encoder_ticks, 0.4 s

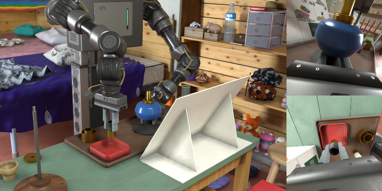R joints 98 20 -132 57 -60 27 -156, 659 -326 106, 0 0 -100, -95 -30 0, 26. L joints 47 14 -104 83 37 -20 -128, 563 -94 42, 70 -70 -14, -71 -70 0, 36. Torso joints 716. Camera 1628 -883 592, -77 55 -32, 58 82 2
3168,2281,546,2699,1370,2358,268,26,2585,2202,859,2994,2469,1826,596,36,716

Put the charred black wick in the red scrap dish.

3133,2273,536,2664,1396,2355,259,21,2591,2205,860,3000,2455,1816,604,22,716
